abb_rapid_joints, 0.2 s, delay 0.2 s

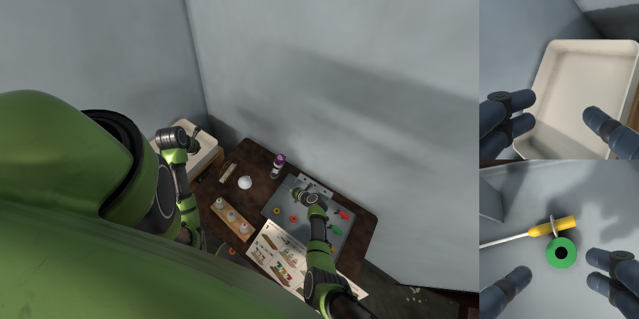R joints -12 7 64 43 -44 83, 553 -87 66, 33 -8 -94, -22 -98 0, 46, tips 0 -32 145, 12 31 147, -12 31 147. L joints 40 -10 138 18 -106 46, 398 482 411, 46 63 -63, 14 -75 -65, 40, tips 0 29 145, 12 -28 146, -12 -27 147. Torso joints 803. Base. Camera 92 35 1043, 45 26 -86, 50 -87 0
T_ROB_R: MoveAbsJ [-12.0,6.6,63.8,42.9,-43.9,82.8], vmax, fine, tool0;
T_ROB_R: g_MoveTo 46.0;
T_ROB_R: Set_thumb [0.0,-32.0,145.3];
T_ROB_R: Set_index [11.5,31.1,146.7];
T_ROB_R: Set_middle [-11.5,31.1,146.9];
T_ROB_L: MoveAbsJ [40.4,-10.0,137.5,17.6,-106.0,45.7], vmax, fine, tool0;
T_ROB_L: g_MoveTo 39.6;
T_ROB_L: Set_thumb [0.0,28.9,145.0];
T_ROB_L: Set_index [11.5,-28.0,146.1];
T_ROB_L: Set_middle [-11.5,-27.4,146.6];
Set_torso [802.8];
Set_base [0.0,0.0,0.0];

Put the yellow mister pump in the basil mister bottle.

T_ROB_R: MoveAbsJ [-11.8,8.7,58.8,45.2,-41.9,79.5], vmax, fine, tool0;
T_ROB_R: g_MoveTo 46.1;
T_ROB_R: Set_thumb [0.0,-31.7,145.2];
T_ROB_R: Set_index [11.5,31.2,146.6];
T_ROB_R: Set_middle [-11.5,31.2,146.8];
T_ROB_L: MoveAbsJ [40.4,-9.9,137.5,17.6,-106.0,45.7], vmax, fine, tool0;
T_ROB_L: g_MoveTo 39.8;
T_ROB_L: Set_thumb [0.0,29.0,144.9];
T_ROB_L: Set_index [11.5,-28.1,146.0];
T_ROB_L: Set_middle [-11.5,-27.9,145.8];
